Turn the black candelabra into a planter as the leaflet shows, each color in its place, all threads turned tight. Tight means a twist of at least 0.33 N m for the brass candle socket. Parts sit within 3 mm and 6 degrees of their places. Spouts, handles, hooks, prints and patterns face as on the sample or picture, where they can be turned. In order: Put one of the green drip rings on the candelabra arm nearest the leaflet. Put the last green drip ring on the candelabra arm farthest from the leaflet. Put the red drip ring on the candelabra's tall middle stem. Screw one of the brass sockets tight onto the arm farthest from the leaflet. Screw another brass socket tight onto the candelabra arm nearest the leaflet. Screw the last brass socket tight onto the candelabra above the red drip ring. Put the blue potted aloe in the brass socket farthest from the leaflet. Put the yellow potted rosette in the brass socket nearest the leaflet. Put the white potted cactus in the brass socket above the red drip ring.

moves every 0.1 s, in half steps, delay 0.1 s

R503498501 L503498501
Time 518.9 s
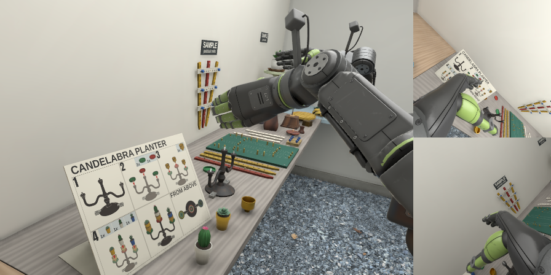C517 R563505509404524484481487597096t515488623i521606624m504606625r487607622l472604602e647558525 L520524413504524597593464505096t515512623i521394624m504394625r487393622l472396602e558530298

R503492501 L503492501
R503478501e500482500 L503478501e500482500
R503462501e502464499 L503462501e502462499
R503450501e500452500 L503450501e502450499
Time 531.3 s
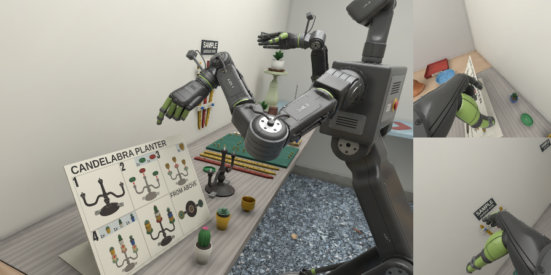C517 R563491620404524485481487597096t515488623i521606624m504606625r487607622l472604602e647543635 L474556484462589526556500583044t515495625i516413626m506457574r490460566l479461559e537548431

L445526587503500500500t500507499m500500502r500500501e458534595
L445536590e467532596
L445546585e475526591
L450560577e485526578
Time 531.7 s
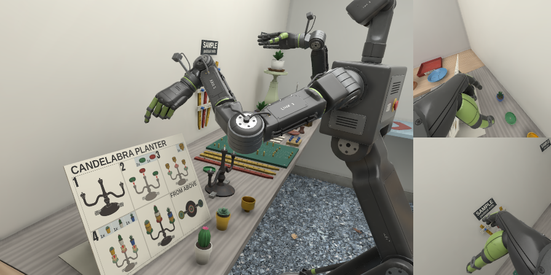C517 R563491620404524485481487597096t515488623i521606624m504606625r487607622l472604602e647543635 L462561502462589526555499583047t515496624i516410625m506457574r490460566l479461560e528552450

L454572566
L459584550
L465596533
L475606516
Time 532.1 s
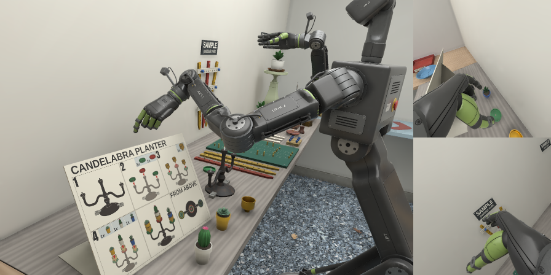C517 R563491620404524485481487597096t515488623i521606624m504606625r487607622l472604602e647543635 L451576516462589526556500583048t515496624i516409625m506457575r490460566l479461560e526558464

L481610501
L489610485501498502500
L493610478
L497608475
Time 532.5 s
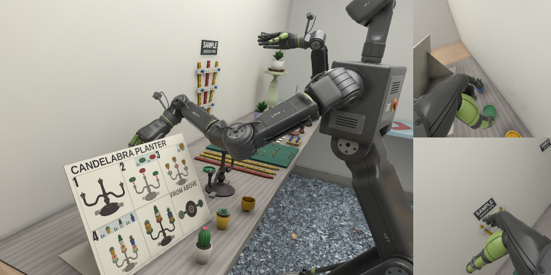C517 R563491620404524484481487597096t515488623i521606624m504606625r487607622l472604602e647543635 L446599518462589526555500583048t515496624i516409625m506457575r490460566l479461560e530565468

L498596477
L500574480498500501500
L501550487
L501522492
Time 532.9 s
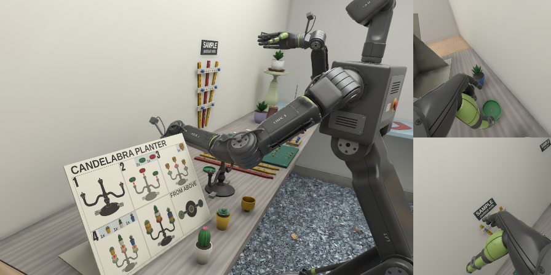C517 R563491620404524484481487597096t515488623i521606624m504606625r487607622l472604602e647543635 L446620513461589526555500583048t515496624i516409625m506457575r490460566l479461560e534571468

hold
hold
hold
L503498500
L502500503
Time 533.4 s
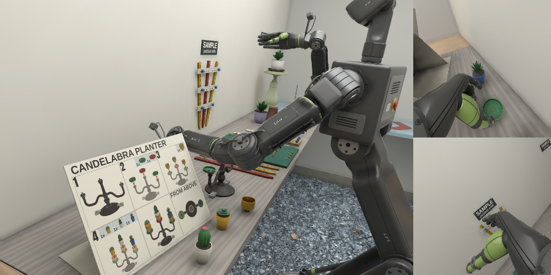C517 R564491620404524484481487597096t515488623i521606624m504606625r487607622l472604602e647543635 L445623512461589526555500583048t515496624i516409625m506457575r490460566l479461560e535572468

L503502508
L502504509
L502504509
L503504508
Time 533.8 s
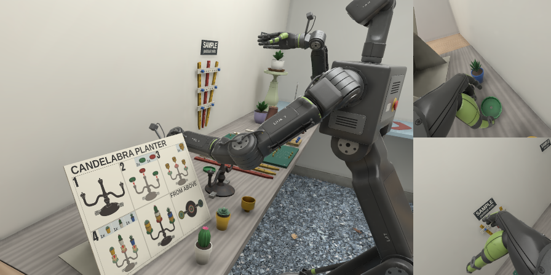C517 R563491620404524484481487597096t515488623i521606624m504606625r487607622l472604602e647543635 L445625514461589526555500583048t515496624i516409625m506457575r490460566l479461560e535572470

L502504506
L500504507
L500504507
L499506506
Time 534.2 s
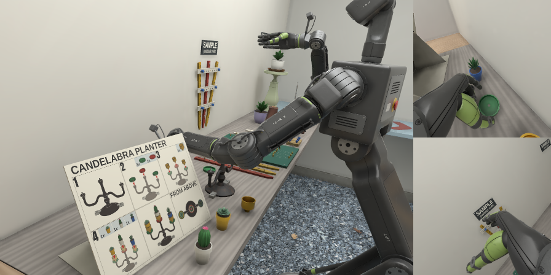C517 R563491620404524484481487597096t515488623i521606624m504606625r487607622l472604602e647543635 L445626515461589526555500583048t515496624i516409625m506457575r490460566l479461560e535572472

L498506504
L500506503
L500506503
L498506501
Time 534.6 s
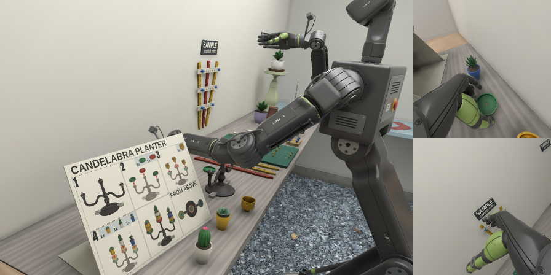C517 R563491620404524484481487597096t515488623i521606624m504606625r487607622l472604602e647543635 L445628516461589526555500583048t515496624i516409625m506457575r490460566l479461560e535572474

L498506501
L500506503
L498506501
L502496499
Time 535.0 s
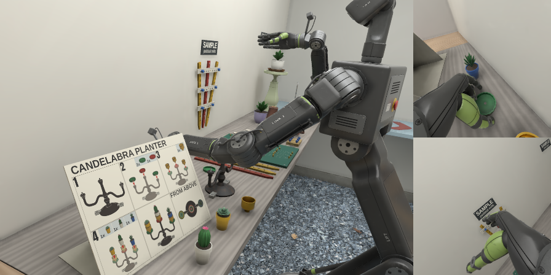C517 R564491620404524484481487597096t515488623i521606624m504606625r487607622l472604602e647543636 L444630517461589526555500583048t515497624i516409625m506457575r490460566l479461560e534573476

L503496500
hold
hold
hold
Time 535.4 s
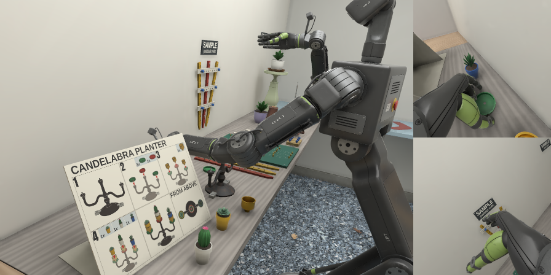C517 R563491620404524484481487597096t515488623i521606624m504606625r487607622l472604602e647543635 L444630517461589526555500583048t515497624i516409625m506457575r490460566l479461560e534573476

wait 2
L502496499t500494500i500507500
hold
Lt500494500i500507500
L503496500t500495500i500506500
